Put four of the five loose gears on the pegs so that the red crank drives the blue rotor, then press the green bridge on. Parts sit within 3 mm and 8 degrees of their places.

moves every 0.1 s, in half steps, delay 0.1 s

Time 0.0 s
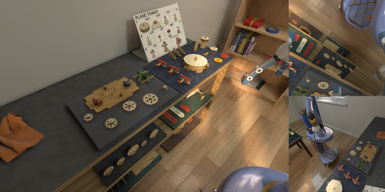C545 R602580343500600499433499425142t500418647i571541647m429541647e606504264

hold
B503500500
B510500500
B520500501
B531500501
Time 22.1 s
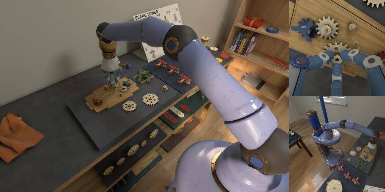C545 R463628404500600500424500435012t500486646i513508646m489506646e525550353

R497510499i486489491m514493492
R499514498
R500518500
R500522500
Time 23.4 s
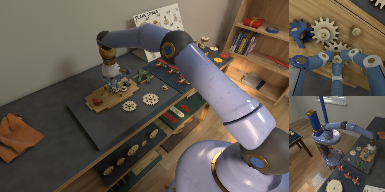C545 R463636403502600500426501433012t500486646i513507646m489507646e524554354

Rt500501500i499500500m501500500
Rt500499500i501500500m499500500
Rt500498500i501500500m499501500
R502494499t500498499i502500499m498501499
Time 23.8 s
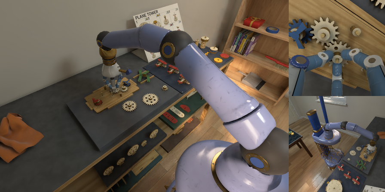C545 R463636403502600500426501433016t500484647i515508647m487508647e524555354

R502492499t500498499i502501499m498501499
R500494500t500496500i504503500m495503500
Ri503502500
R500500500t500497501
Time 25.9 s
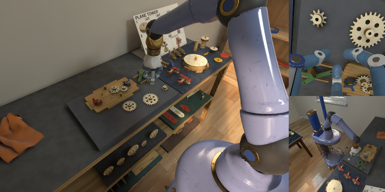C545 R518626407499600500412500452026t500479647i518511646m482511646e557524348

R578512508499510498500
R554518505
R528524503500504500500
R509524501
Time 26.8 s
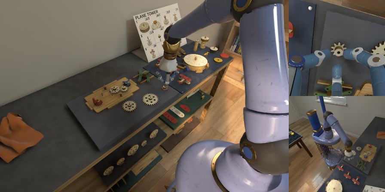C545 R530631408500600500410500457026t500479647i518511646m482511646e562524348

R497532499
R499526498t500503500i498499500m502499500
R500516500t500505500i496498500m504497500
R502508499t500505500
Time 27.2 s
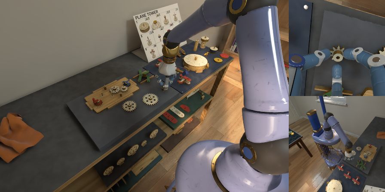C545 R530637408500600500410500456026t500479647i518511646m482511646e561526350

Rt500505500i496498500m504497500
Rt500505500i496497500m504498500
R500500500t500505500m504498500
Rt500503498i497498498m503498498
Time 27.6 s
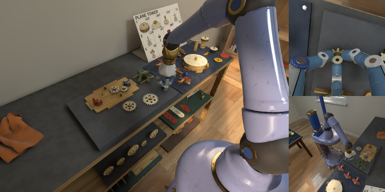C545 R530638408500600500410500456016t500485647i514509647m486508647e561526351

R500498500t500507496i491495495m509495495
R497484499t500512493i485491491m515491490
R495466497t500513493i484491490m516491490
R479446494500498500500t500512494
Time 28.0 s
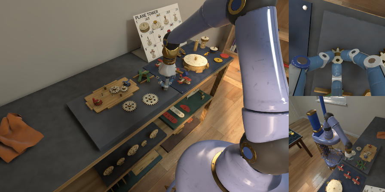C545 R530636408500600500410500456012t500487646i513508646m487507646e561525349

R457438491500496500500
R429450483500492500500i485492491
R409468479498490501500
R400486476498490501500
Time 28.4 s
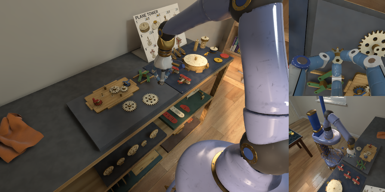C545 R519625405500600501412500452012t500487646i513507646m487507646e557523346

R395496476500490500500
R394500474500490500500
R395500476500488500500
R397500475500488500500
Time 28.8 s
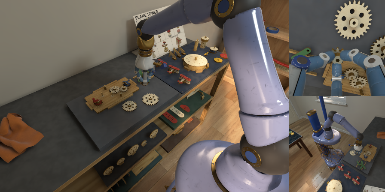C545 R500624401500600500415500447012t500487646i513507646m487507646e549526347

R397500475501490502500
R394500474501490502500
R398502477501490502500
R408506477501490502500
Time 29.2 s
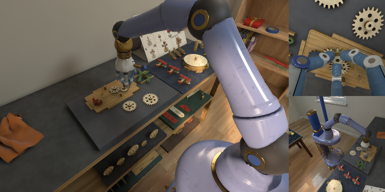C545 R475624396500600500420500439012t500487646i513507646m487507646e533536348

R424510481501492502500
R452514488501494502500
R477516495i484493491
R491510499
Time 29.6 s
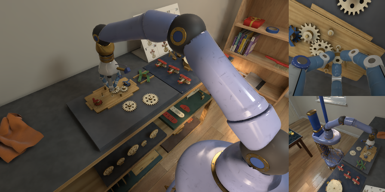C545 R462626393500600500423500436012t500487646i513507646m487507646e527543348

R498502501
hold
hold
R503502501500510500500
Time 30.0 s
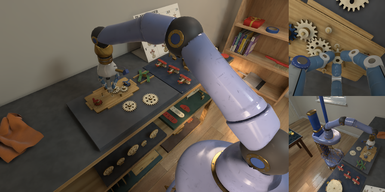C545 R461627393500600500424500435012t500487646i513508646m487507646e526544348

R504506501500518500500
R504510499500514500500
R502514499
R500520500
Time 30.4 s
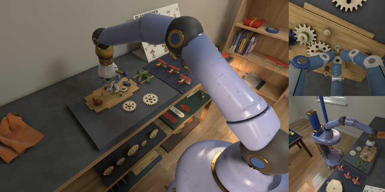C545 R462629393500600500419500442012t500487646i513508646m487507646e526543348

R500522500
R500522500
R500518500
R500516500m516493491
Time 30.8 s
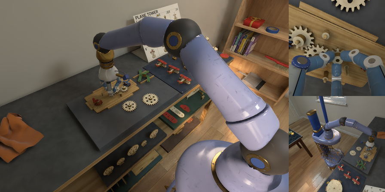C545 R462634393500600500419500442012t500487646i513508646m487507646e525545349

R500512500
hold
R500502500
hold
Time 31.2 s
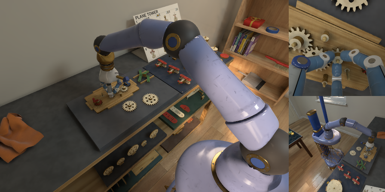C545 R462636393500600500419500442012t500487646i513508646m488507646e525546349

hold
Rt500506497i492496496m508496496
R500502500t500499500i499500500m501500500
Ri501500500m499500500
R500500500t500498500i501501500m499501500
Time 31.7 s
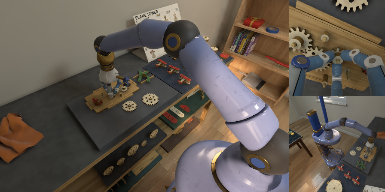C545 R462636393500600500419500442014t500486646i514509646m487508646e525546349

R502494499t500498500i501501500m498501500
R502492499t500498500i502501500
R500494500t500495500i504502500m496502500
Rt500495500m497502500
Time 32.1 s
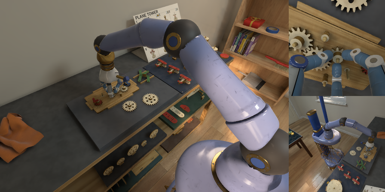C545 R462635393500600500419500442020t500483646i516510646m484509646e525546349

Ri502501500
hold
R500496500
R500482500
R502468499
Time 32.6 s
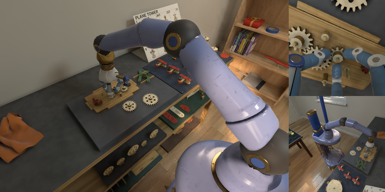C545 R462635393500600500419500442026t500479646i518511646m482510647e525545349

R511466494
R523476486
R546486468
R568492452
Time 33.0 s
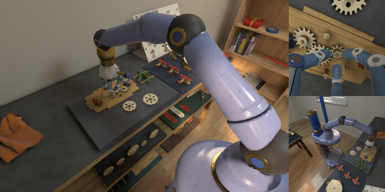C545 R464629392500600500419500442026t500479646i518511646m482510647e527541347

R583494445
R585498445
R567504455
R544506469
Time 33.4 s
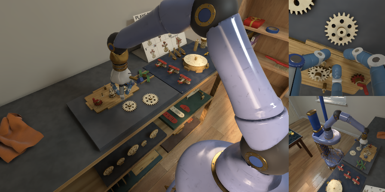C545 R479628381499600501418500442026t500479646i518511646m482510647e539526340

R520512485
R507518496
hold
hold
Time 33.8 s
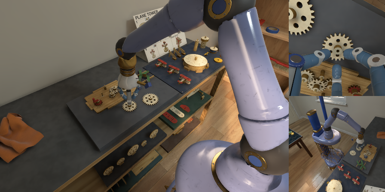C545 R485631377500600500418500442026t500479646i518511646m482510647e541523339

R500500500
hold
R498502501
R498514501
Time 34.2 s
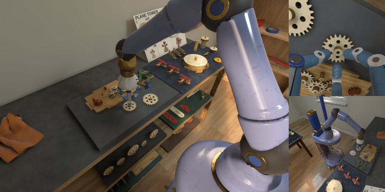C545 R485631377500600500418500442026t500479646i518511646m482510647e541524339

R500526500
R500532500
R499526498t500502500i498499500m502499500
R499518498t500504500i496498500m504498500
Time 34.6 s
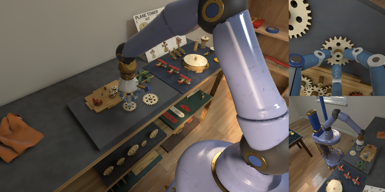C545 R485636377500600500419500442026t500479646i518511646m482510647e539526341

hold
R503502501t500504500i496497500m504498500
Rt500504500i496497500m504497500
Rt500504500i496497500m504497500
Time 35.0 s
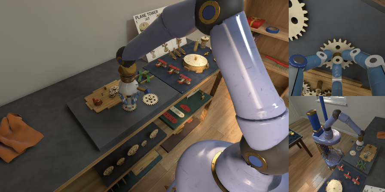C545 R485638377500600500419500442018t500483646i515509646m485509647e539526341

Rt500500501i499500500m501499500
R500496500t500504498i493496496m507496496
R498482501t500509495i487493492m513493492
R494464502t500513493i484490490m517491490
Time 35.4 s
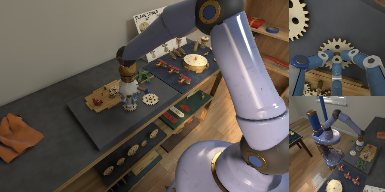C545 R485638377500600500418500442014t500485647i513508647m487507647e539526341

R478446509500498500500
R456438519500496500500m515492491
R430452529499494498500
R411470538500494500500
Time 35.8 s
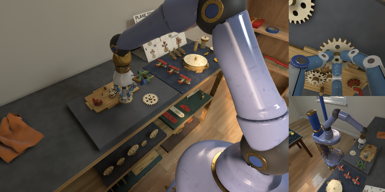C545 R477626381500600500420500440012t500486646i513507646m488507646e537527340

R399488544500494500500
R397498544500494500500
R408508539501494502500
R423512534501494502500
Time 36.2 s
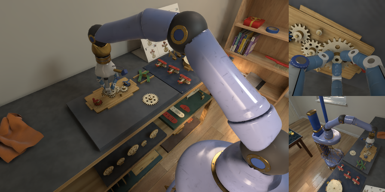C545 R459624389501600499422500437012t500486646i513507646m488507646e526540345

R451516523
R475520513
R491514503
hold
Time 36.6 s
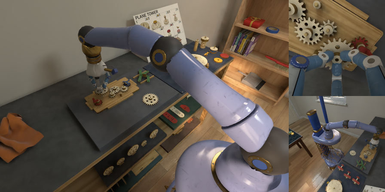C545 R450627393501600499424500435012t500486646i513507646m488507646e516556347

hold
hold
R498502501500498500500
R498506501499496498500
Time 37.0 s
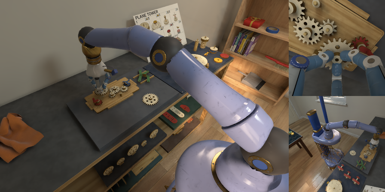C545 R449628393500600500424500435012t500486646i513507646m488507646e516556347

R497510499
R500514500
R500518500
R500522500
